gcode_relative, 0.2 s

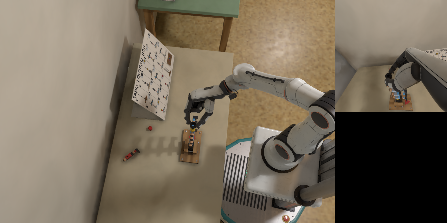R 464 -19 403, 10 71 -70, 99 -13 1, 10, tips 22 44 176, 22 87 178, 10 64 88, -15 61 79, -31 59 72. Base. Camera 404 454 1759, 12 -34 -93, -97 -25 -4

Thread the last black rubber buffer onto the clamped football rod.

G91 G1 X-0.4 Y-0.2 Z-3.8 A0.0 B0.0 C0.0 S0.0
